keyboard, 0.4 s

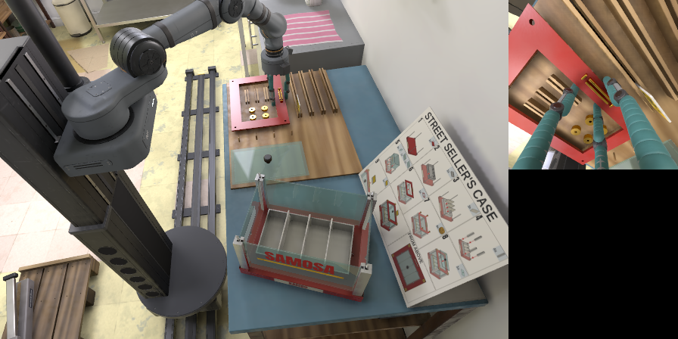R 5 849 1058, 0 100 0, 100 0 8, 57. Base. Camera 875, -8 77 63, 99 10 0

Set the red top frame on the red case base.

> d1 r54 s1 x9
